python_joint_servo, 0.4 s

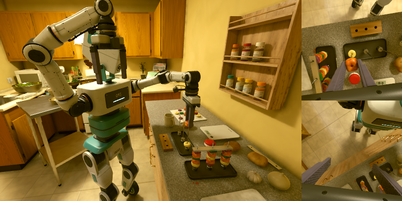R joints 169 24 -128 75 -26 115 -139, 323 -185 1384, 0 0 -100, 0 100 0, 128. L joints 110 9 -101 49 -70 97 -102, 585 98 1105, 0 -1 -100, -64 77 -1, 35. Torso joints 392. Base. Camera 779 -590 1487, -51 79 -33, 84 54 -2
right.servo_j([2.950, 0.414, -2.234, 1.307, -0.448, 2.006, -2.430])
right.gripper.move(0.128)
left.servo_j([1.919, 0.160, -1.761, 0.849, -1.225, 1.694, -1.773])
left.gripper.move(0.035)
torso.move(0.392)
base.move(0.000, 0.000, 0.000)

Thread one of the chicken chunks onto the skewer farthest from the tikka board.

right.servo_j([2.949, 0.413, -2.234, 1.306, -0.448, 2.006, -2.430])
left.servo_j([1.847, 0.190, -1.782, 0.928, -1.260, 1.612, -1.737])
left.gripper.move(0.034)
